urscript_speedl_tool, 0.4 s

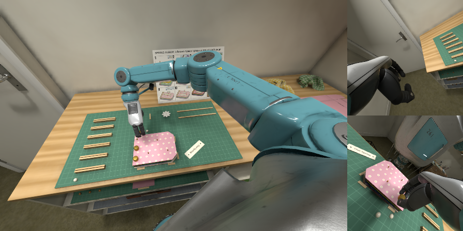R -139 434 315, 0 100 0, 18 0 -98, 12, tips 16 33 124, 24 61 125, 6 60 125. L -504 164 -102, 0 100 0, 60 0 -80, 13, tips 17 -27 107, 17 -67 108, 6 -44 74. Base. Head -37 47. Camera 519, 0 73 68, 100 0 0

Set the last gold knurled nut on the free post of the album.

speedl(in_tool([-0.058, 0.024, 0.037, 0.00, 0.00, -0.88]), a=5) # right
rq_move(255) # right
set_thumb([-0.001, -0.002, 0.001]) # right
set_index([0.000, 0.000, 0.000]) # right
set_middle([0.000, 0.000, 0.000]) # right
speedl(in_tool([0.000, 0.000, 0.000, 0.00, 0.00, 0.00]), a=5) # left
rq_move(220) # left
set_thumb([0.000, 0.000, 0.000]) # left
set_index([0.000, 0.000, 0.000]) # left
set_middle([0.000, 0.000, 0.000]) # left
set_base([0.000, 0.000, 0.000])
set_head([0.00, 0.00])
